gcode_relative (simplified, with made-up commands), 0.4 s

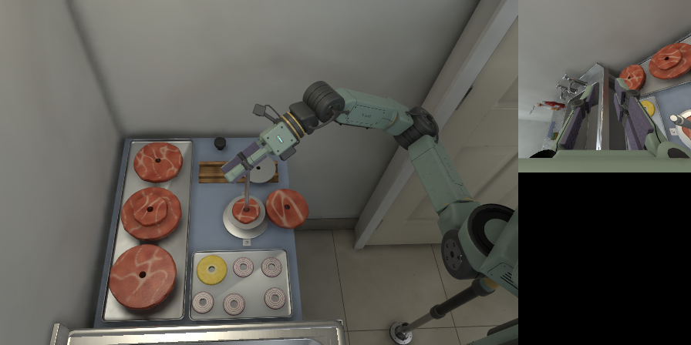R 721 251 354, 25 89 -39, 47 -46 -75, 33. Base. Camera 389 591 1089, 33 -43 -84, -75 -66 4

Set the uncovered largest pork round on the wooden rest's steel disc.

G91 G1 X-5.9 Y72.8 Z-61.4 A0.2 B10.4 C-10.4 S32.9
